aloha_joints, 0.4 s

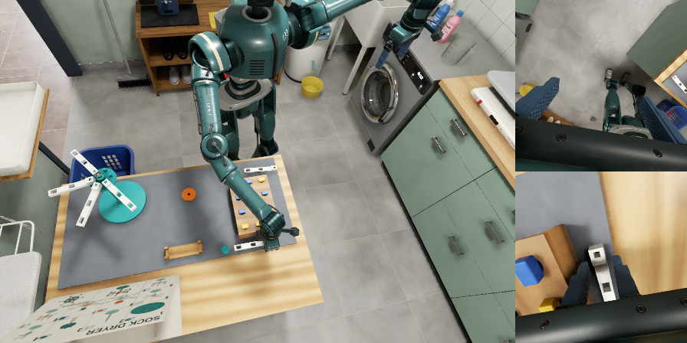R joints 71 30 -81 38 -100 76 -57, 606 -341 45, 0 0 -100, 91 -42 0, 31. L joints 139 53 -110 92 120 -109 39, 414 302 463, 0 0 -100, 0 -100 0, 110. Torso joints 480. Base. Camera 760 -591 1070, -35 34 -87, 59 80 7
[2.427, 0.927, -1.914, 1.613, 2.089, -1.906, 0.686, 1.00, 1.237, 0.516, -1.417, 0.669, -1.740, 1.334, -0.990, 0.29, 0.480, 0.000, 0.000, 0.000]

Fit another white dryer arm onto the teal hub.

[2.427, 0.927, -1.914, 1.613, 2.089, -1.906, 0.686, 1.00, 1.223, 0.498, -1.418, 0.633, -1.739, 1.315, -1.007, 0.29, 0.480, 0.000, 0.000, 0.000]
